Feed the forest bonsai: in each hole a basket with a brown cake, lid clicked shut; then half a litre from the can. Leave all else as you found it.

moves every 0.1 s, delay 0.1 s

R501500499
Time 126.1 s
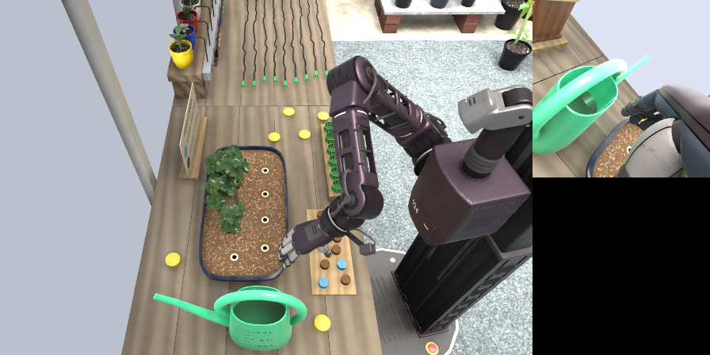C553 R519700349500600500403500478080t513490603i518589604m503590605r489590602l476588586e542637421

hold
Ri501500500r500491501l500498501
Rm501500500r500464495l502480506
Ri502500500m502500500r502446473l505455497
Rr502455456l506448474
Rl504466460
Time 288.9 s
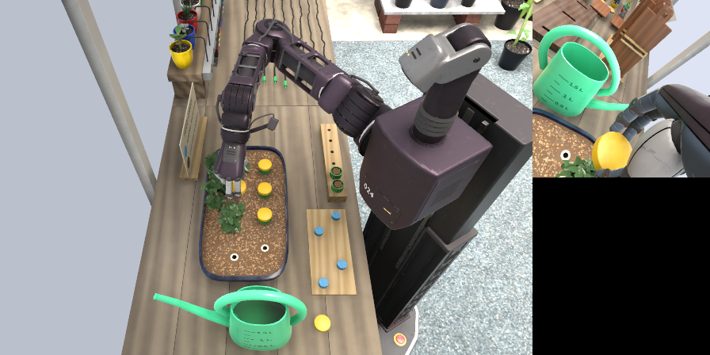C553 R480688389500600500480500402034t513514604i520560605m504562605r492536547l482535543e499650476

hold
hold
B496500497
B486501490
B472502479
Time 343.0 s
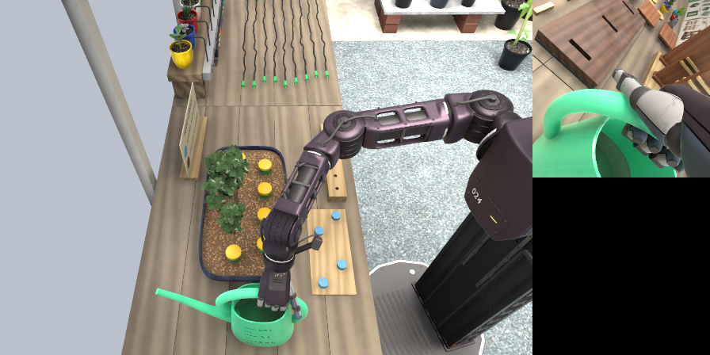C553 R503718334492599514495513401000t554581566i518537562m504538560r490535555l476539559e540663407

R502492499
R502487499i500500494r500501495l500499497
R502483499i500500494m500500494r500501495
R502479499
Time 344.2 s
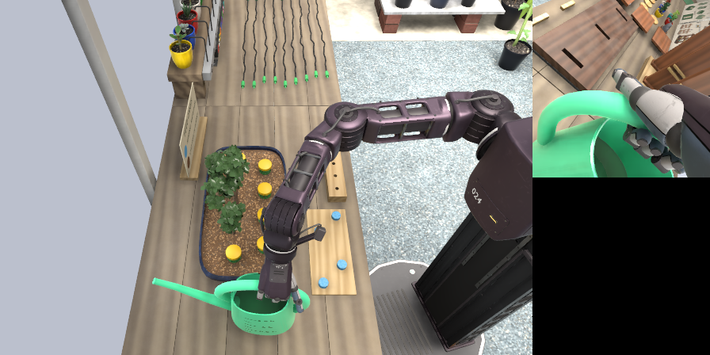C553 R503707334491599514495514401000t555581566i518533557m504535558r490532550l476537559e539657408

hold
Ri500500495m500501493r500502495
R502496499
R502497499i500500495
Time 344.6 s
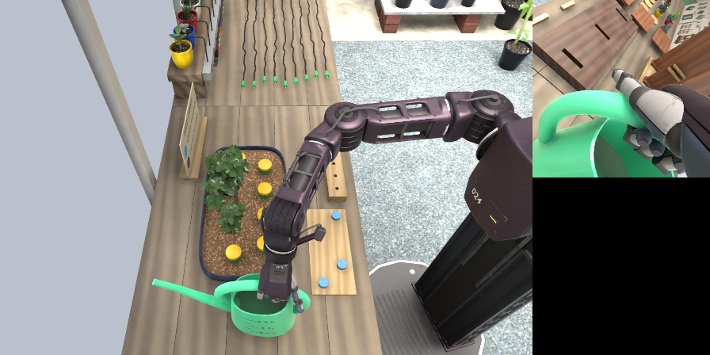C553 R503707334491599514495514401000t555581566i518533556m504535557r490531548l476537559e539657408

hold
Ri500501495m500502493r499502496
hold
hold
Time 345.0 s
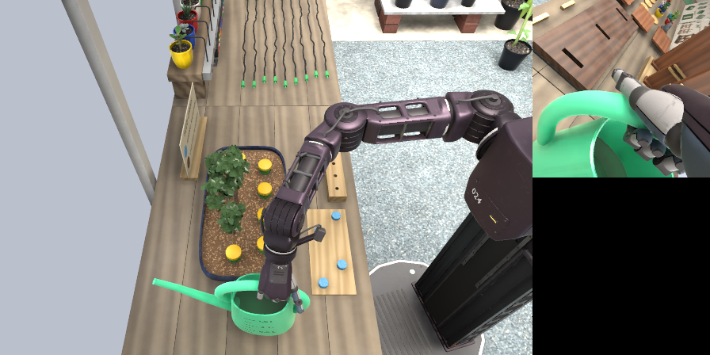C553 R503707334491599514495514401000t555581567i518533556m504534556r490530548l476537559e539658408

R504489501m500502493r500502496
R505482502
R507472505
R509466507500501502500m500502494r500502496
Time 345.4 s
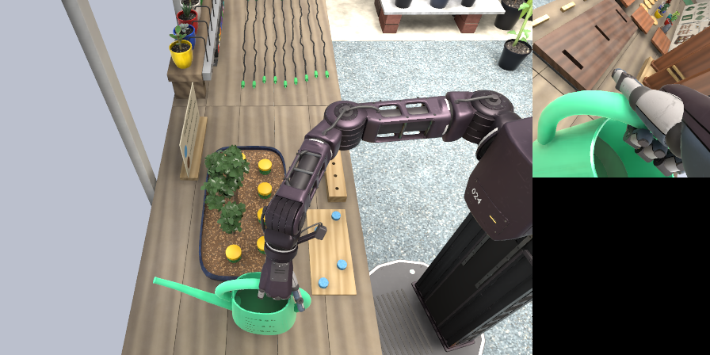C553 R504704334491599514495514401000t555581567i518533556m504533554r490530547l476537559e539655410

R512462509500501501500m500502494e501479514
R513461511m500502494e502477515
R516463513500501500500m500502494e502480516
R519466515500501499500m500503494r500502496e503483519
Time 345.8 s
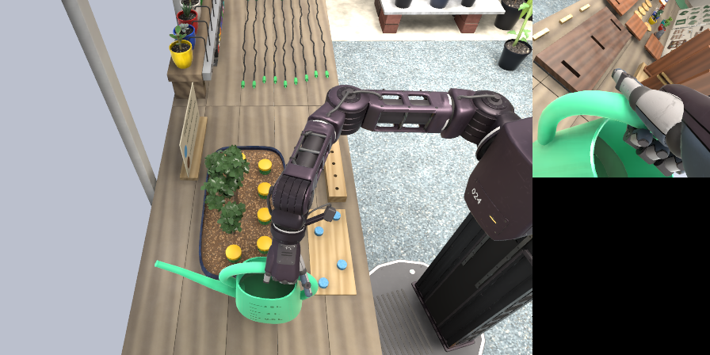C553 R509689339492599513494513401000t555581567i518533556m504531551r490530547l476537559e540647417

R523473518499502499500m500503494e504486525
R527479521499502499500e506489531
R529489523499502498500e507494533
R531498523499502497500r499502496e507499531
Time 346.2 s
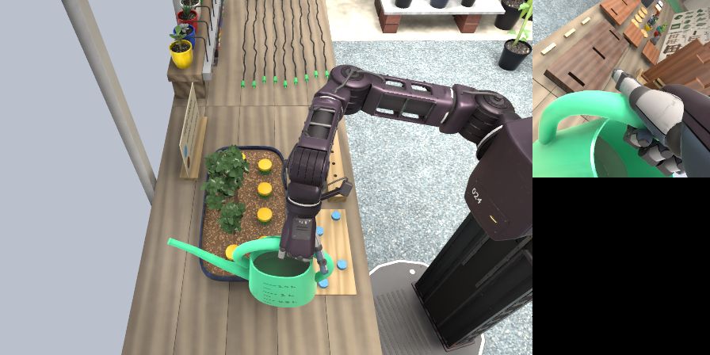C553 R517682347495599512492511401000t555580567i518532556m504531549r490530547l476537559e541644428

R532505522499502497500e508503531
R531508520499502498500l500499497e509503530
R531509520499502498500i500501495r500502496e509505527
R531508520499503498500e510506527
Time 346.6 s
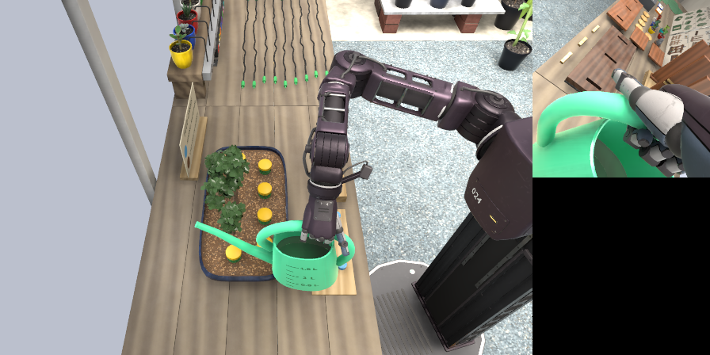C553 R530686357500600510489510401000t555580567i518532556m504531548r490530546l476536558e545646441

R532508520499503498500e512505529
R531507521499502498500r500502496e513504527
R530507522499502498500e515504529
R528507523499503497500e516506528
